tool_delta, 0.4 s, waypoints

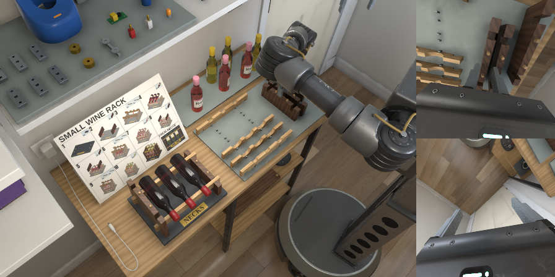R 594 925 1219, 0 100 0, -99 0 -15, 110. L 303 1103 933, 0 100 0, 74 0 67, 28. Base. Camera 1216, 0 84 54, 100 0 0

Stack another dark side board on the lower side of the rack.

R500500500 L501497548 B500500500
